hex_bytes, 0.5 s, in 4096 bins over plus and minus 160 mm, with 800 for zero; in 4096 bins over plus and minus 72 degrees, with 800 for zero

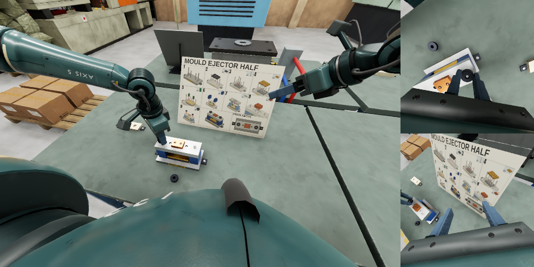R 242 212 355, -39 71 59, 84 1 54, 68. L -141 374 307, 1 100 0, -60 1 80, 26. Base. Head 13 48. Camera 1338, 0 75 66, 100 0 0

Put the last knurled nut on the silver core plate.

80080080080080080061E8008008008017FF8059D4800800800800800
